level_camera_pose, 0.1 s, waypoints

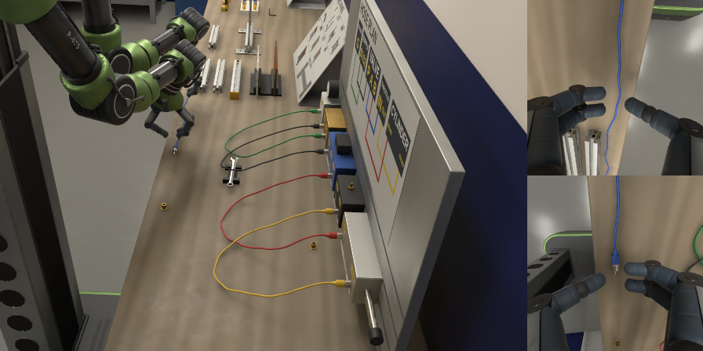R -212 777 1262, 10 99 1, 99 -10 9, 21, tips 0 -20 129, 12 19 131, -12 18 131. L -212 777 1511, 16 99 0, -99 16 0, 22, tips 0 20 130, 12 -19 131, -12 -18 131. Base. Camera 826, 3 58 81, 100 -5 0
R447694566510599501599490509021t500500500i500500500m500500500 L447694628516599500401516500022t500500500i500500500m500500500 B500500500

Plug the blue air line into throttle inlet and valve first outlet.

R448702567500600500600500499024t500498500i500502500m500502500 Li500499500
